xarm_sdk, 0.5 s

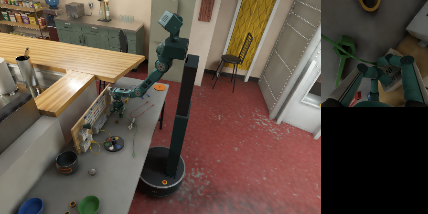R 528 -75 36, 39 0 -92, 92 2 39, 24, tips 0 29 106, 13 8 137, -14 8 137. Base. Camera -126 1289 1269, 12 -78 -61, -97 -21 8
arm.set_servo_cartesian([528.4, -75.1, 35.8, 157.1, 0.5, 91.2])
arm.set_gripper_position(136)
arm.move_thumb(0.0, 29.3, 105.8)
arm.move_index(13.2, 7.6, 137.0)
arm.move_middle(-13.7, 7.9, 137.2)
base.move(0.0, 0.0, 0.0)

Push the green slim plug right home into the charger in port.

arm.set_servo_cartesian([526.5, -76.0, 34.6, 157.2, 0.5, 91.2])
arm.set_gripper_position(49)
arm.move_thumb(0.0, 28.9, 105.3)
arm.move_index(5.3, 3.7, 131.8)
arm.move_middle(-6.0, 3.1, 131.9)
